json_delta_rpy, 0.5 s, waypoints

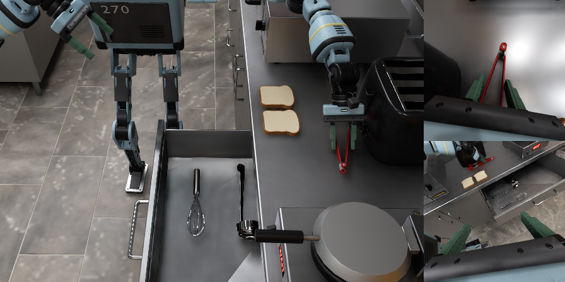R 407 -41 1136, 19 72 -66, 96 -29 -4, 110. L 583 669 903, 59 6 -80, -13 -98 -17, 44. Camera 1447 268 1824, -69 1 -72, 0 100 1

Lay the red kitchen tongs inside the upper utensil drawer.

{"right": {"position": {"x": -0.2, "y": -0.5, "z": 0.1}, "rotation": {"roll": 0.1, "pitch": 0.0, "yaw": 0.0}}, "left": {"position": {"x": 1.0, "y": -0.6, "z": -5.3}, "rotation": {"roll": -0.1, "pitch": -0.1, "yaw": -0.1}, "grip": 0.26}}
